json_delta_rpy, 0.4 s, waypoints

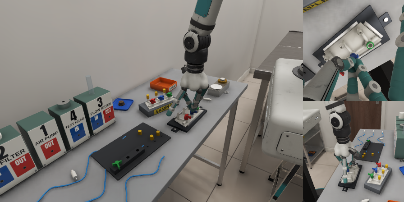R 395 -122 62, 0 0 -100, -98 18 0, 0, tips 0 -6 146, 109 -35 133, 6 3 150, -5 3 150, -108 -35 133. Camera 191 502 452, 47 -74 -49, -86 -51 -5

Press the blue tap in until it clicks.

{"arm": {"position": {"x": -0.3, "y": -0.2, "z": -13.2}, "grip": 0.01, "thumb": {"thumb_x": 0.0, "thumb_y": 11.9, "thumb_z": -6.8}, "index": {"index_x": -7.2, "index_y": 2.4, "index_z": 5.9}, "middle": {"middle_x": -10.7, "middle_y": -10.5, "middle_z": -7.1}, "ring": {"ring_x": 10.0, "ring_y": -10.5, "ring_z": -7.0}, "little": {"little_x": 5.8, "little_y": 2.3, "little_z": 4.6}}}
